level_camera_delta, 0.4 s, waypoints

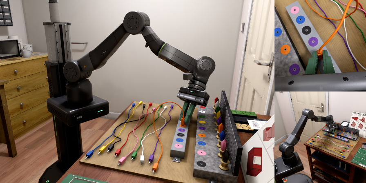R 184 345 745, -39 82 -41, -73 0 68, 11. Camera 407, 0 30 95, 100 0 0

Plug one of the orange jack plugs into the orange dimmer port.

R500511500500500499489
